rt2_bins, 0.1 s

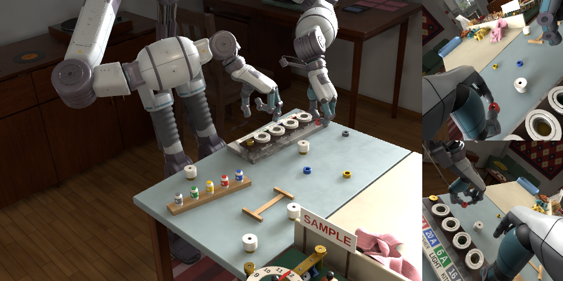R 540 -116 922, 1 0 -100, 94 34 1, 48, tips 21 11 153, 21 105 154, 8 54 93. L 632 72 852, 1 -1 -100, -94 34 -1, 7, tips 24 -37 134, 27 -74 136, 9 -55 81. Base. Camera 1503 -1176 1673, -65 57 -51, 68 73 -6

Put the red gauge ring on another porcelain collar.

0 128 128 128 128 128 128 152 128 128 128 128 128 128 128 128 128 113 132 130 128 128 128 255 128 128 128 128 128 128 128 128 128 128 128 128
